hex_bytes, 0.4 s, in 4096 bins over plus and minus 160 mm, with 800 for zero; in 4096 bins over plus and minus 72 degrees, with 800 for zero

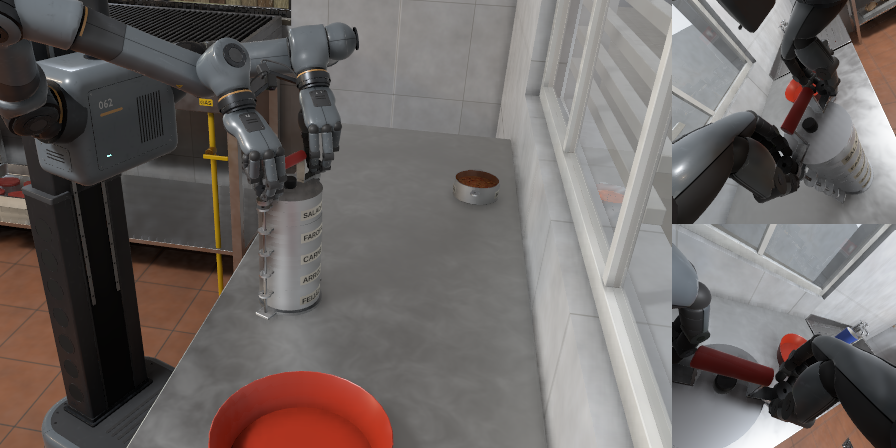R -107 494 1041, 0 100 0, 57 0 -82, 25, tips 16 25 124, 25 65 125, 6 66 124, -13 41 59. L -25 494 1164, 0 100 0, -35 0 94, 24, tips 17 -26 124, 25 -66 125, 6 -66 124, -13 -40 59. Base. Camera 764, 2 47 88, 100 -3 0

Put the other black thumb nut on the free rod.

8017F2800804803364A7E7FF7E17F480F85080180082B8008017F384C8037F18027F9802483A6D8008268018097B88018007D680080280084A800800800
